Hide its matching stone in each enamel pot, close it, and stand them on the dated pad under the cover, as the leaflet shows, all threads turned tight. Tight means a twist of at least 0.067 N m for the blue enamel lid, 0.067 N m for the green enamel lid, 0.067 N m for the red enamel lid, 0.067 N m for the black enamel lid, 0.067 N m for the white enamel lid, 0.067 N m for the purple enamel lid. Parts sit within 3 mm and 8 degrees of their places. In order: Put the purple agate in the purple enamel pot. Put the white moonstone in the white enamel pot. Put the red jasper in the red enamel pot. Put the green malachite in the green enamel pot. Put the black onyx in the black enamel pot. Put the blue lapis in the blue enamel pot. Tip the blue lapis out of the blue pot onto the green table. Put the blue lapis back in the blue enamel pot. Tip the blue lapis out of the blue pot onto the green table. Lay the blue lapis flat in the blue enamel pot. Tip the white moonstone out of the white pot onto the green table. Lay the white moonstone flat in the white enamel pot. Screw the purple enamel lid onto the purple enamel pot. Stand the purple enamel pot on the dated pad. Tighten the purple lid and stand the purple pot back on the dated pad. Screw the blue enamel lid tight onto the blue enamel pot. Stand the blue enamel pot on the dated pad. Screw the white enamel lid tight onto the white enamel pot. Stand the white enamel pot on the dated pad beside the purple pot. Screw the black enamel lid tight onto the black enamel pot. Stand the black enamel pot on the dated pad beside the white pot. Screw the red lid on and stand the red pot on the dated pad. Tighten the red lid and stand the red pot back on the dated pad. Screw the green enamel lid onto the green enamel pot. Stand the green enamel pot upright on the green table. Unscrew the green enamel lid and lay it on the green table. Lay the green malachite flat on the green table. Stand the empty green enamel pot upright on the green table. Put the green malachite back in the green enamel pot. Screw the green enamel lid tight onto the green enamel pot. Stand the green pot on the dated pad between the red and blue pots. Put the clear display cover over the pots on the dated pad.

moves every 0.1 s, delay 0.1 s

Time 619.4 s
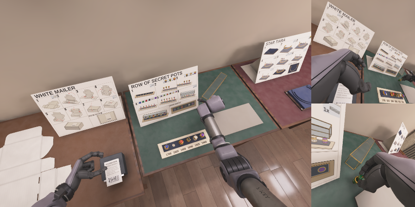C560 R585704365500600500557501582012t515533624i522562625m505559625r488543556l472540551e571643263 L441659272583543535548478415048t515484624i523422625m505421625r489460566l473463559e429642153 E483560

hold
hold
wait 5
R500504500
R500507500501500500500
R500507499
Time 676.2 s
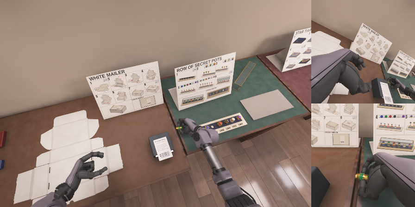C561 R538718328443582498497500600008t515529608i522560610m505543567r489540560l473537554e575653228 L444660270584543533546477414048t515485624i523422625m505422625r489460566l473462559e430643152 E483560

R500496500m500500497r500501498
R500490500t501504499m500501498r500501498l500501499
R500485500
R500480500
R500476500i500495497m500501499r500501499l500501499
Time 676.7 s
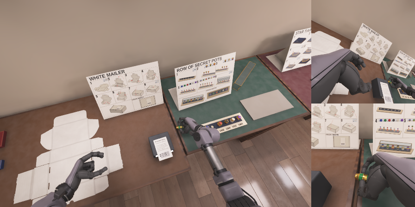C561 R538713328443582498497500600009t516528608i522560610m505544564r488542557l473538553e576653227 L444660270584543533546477414048t515485624i523422625m505422625r489460566l473462559e430643152 E483560

R501479499502496498500
R503490497506491494500t501505498i500494496l500501499
R505498496510486491500t501506498i500493496l500501499
R506502495513484489500
R507502496514482488500
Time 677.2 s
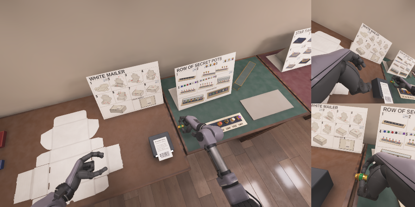C561 R540707327451587499482491598009t515528608i522560610m505545563r488543556l472540551e579653225 L444660270584543533546477414048t515485624i523422625m505422625r489460566l473462559e430643152 E483560

R507502496515481487500
R508502496517479485500
R509503496518479484500t501507498i499492496
R509503497519479484500t501508498i499491495
R510503498520478484500
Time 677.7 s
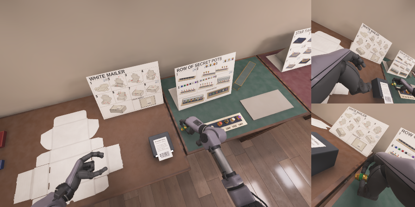C561 R544709325474596513445474580009t515528608i522560610m505545563r488543556l472540551e583652223 L444660270584543533546477414048t515485624i523422625m505422625r489460566l473462559e430643152 E483560

R510503499520479484500t502510497i499490494
R510503500520479483500t502511497i499488494
R510503500521479483500
R510503501521480483500
R510503502520481484500
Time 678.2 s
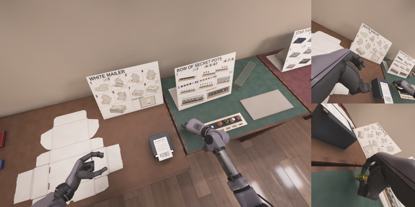C561 R550710326492591541414473543009t514529609i522559611m505545563r488543556l472540551e588651221 L444660270584543533546477414048t515485624i523422625m505422625r489460566l473462559e430643152 E483560

R508502502520482484500
R507501502519483485500
R507501502518484486500t503508497i499491494
R507501502517486487500t503507497
R505500502515488488500t503506498i499492495
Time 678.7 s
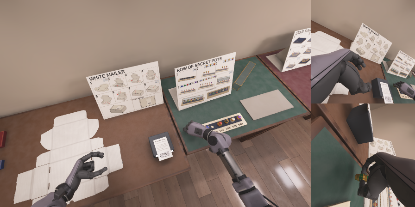C561 R554710328498573568401490508009t515528609i522559611m505545563r488543556l472540551e592649220 L444660270584543533546477414048t515485624i523422625m505422625r489460566l473462559e430643152 E483560

R503500502511491491500t502505498i499494496
Rr500500501
R501500501l500500501
R500500500500500500500m500500501
hold
hold
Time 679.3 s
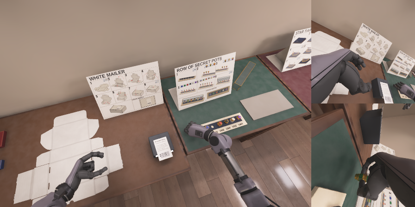C561 R556710329498564577400500497009t516528609i522559610m505545564r488543557l472540552e593649220 L444660270584543533546477414048t515485624i523422625m505422625r489460566l473462559e430643152 E483560

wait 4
R500503499501500501500
R500505498502500501500
R500507498
R500507499501500501500
R500505500
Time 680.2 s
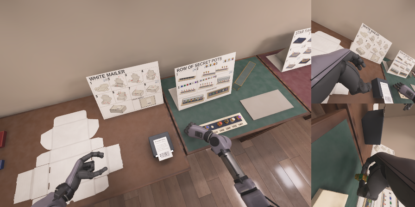C561 R556712328497563578400499497009t516528608i522559610m505545564r488543557l472540552e593649220 L444660270584543533546477414048t515485624i523422625m505422625r489460566l473462559e430643152 E483560

R500504500
R500503500
hold
hold
hold
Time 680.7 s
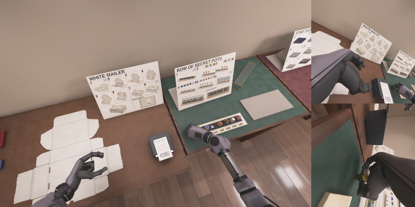C561 R555714328497563578400498497009t516528608i522559610m505545564r488543557l472540552e593649220 L444660270584543533546477414048t515485624i523422625m505422625r489460566l473462559e430643152 E483560

R500500500t501503499i500497498
Rt500501500i500499500
Rt500499500i500501500
hold
Rt500498500i500501500
Ri500501500
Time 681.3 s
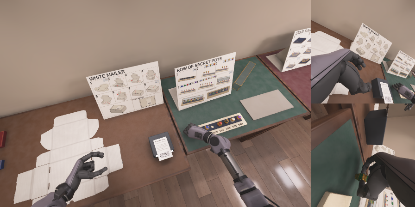C561 R555714328497563578400498497012t516526609i522561611m505545564r488543557l472540552e593649220 L444660270584543533546477414048t515485624i523422625m505422625r489460566l473462559e430643152 E483560

Rt500495500i500505500
Rt500494500i501509499m500499505r500498504l500498504
Rt500497500m500500506r500499505l501498505
Rt500501500m500500506r500499505l500498505
Ri500501500m500499505r500499505l500499504
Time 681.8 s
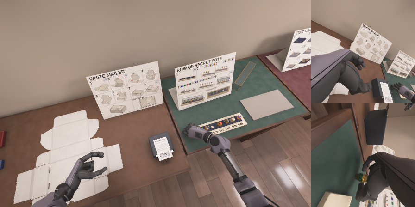C561 R555714328497563578400498497021t515521609i523569610m505545569r488541561l473538556e593649220 L444660270584543533546477414048t515485624i523422625m505422625r489460566l473462559e430643152 E483560

Rm500499504r500499504
Rr500499503
hold
Rm500500501
R500499499
R500497497
R500492494
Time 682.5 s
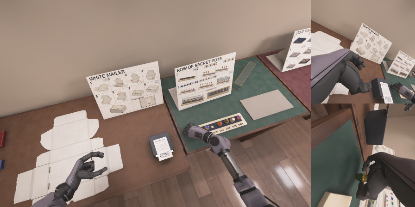C561 R555714328497563578400498497019t516523609i523570610m505544574r489540566l473537559e593649220 L444660270584543533546477414048t515485624i523422625m505422625r489460566l473462559e430643152 E483560

R501487491
R501481488
R501475488
R500473490
R500475493
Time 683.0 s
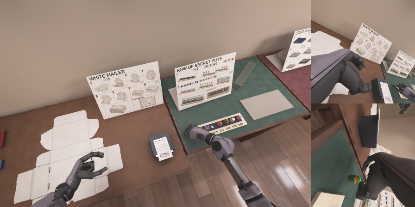C561 R556706324497563578400499497019t516523609i523570610m505544574r489540566l473537559e597647214 L444660270584543533546477414048t515485624i523422625m505422625r489460566l473462559e430643152 E483560

R500482496
hold
R500499500
hold
hold
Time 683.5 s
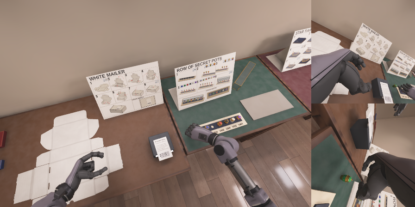C561 R556699322497563578400498497019t516523609i523570610m505544574r489540566l473537559e600645211 L444660270584543533546477414048t515485624i523422625m505422625r489460566l473462559e430643152 E483560

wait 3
R500496497
R500492493
R501486488
R501482485498500501500
R502486490492504503500
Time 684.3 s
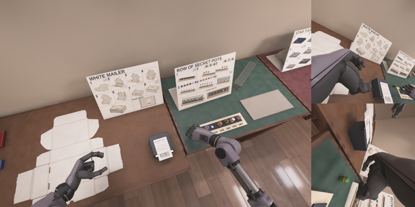C561 R556694318497563578400498497019t516523609i523570610m505544574r489540566l473537559e602644208 L444660270584543533546477414048t515485624i523422625m505422625r489460566l473462559e430643152 E483560

R503493499485508506500
R504495505479513509500
R506495507476516510500
R508494506474520509500
R509492506474523508500
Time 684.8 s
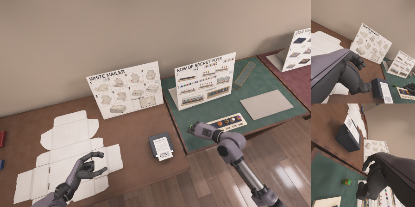C561 R558691317500584554403487519019t516523609i523570610m505544574r489540566l473537559e606642211 L444660270584543533546477414048t515485624i523422625m505422625r489460566l473462559e430643152 E483560

R511489507475526508500
R512488508476527508500
R512487508479528507500
R511487509482528506500
R510488507486526504500
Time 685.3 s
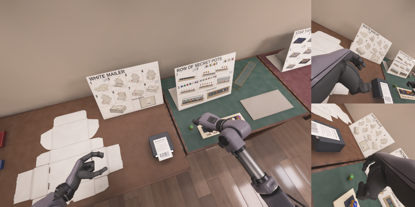C561 R564686319502599514425493565019t516523609i523570610m505544574r489540566l473537559e608641221 L444660270584543533546477414048t515485624i523422625m505422625r489460566l473462559e430643152 E483560

R509489507489521503500
R506493504493513502500
hold
R500500500500501500500
hold
